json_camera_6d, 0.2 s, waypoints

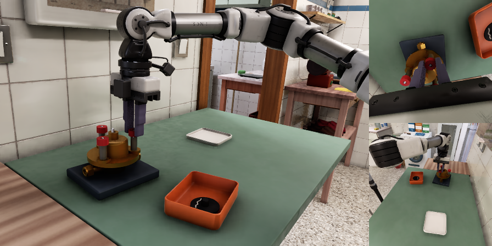R -113 13 652, -6 96 28, 77 23 -60, 23. Base. Camera 1183, 5 -96 -29
{"arm": {"position": [-0.113, 0.013, 0.652], "rotation": [0.635, -0.180, 0.751, 0.770, 0.227, -0.596], "gripper": 0.023}, "base": [0.000, 0.000, 0.000]}

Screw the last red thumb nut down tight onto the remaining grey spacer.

{"arm": {"position": [-0.113, 0.015, 0.653], "rotation": [0.669, -0.173, 0.723, 0.742, 0.228, -0.631], "gripper": 0.034}, "base": [0.000, 0.000, 0.000]}
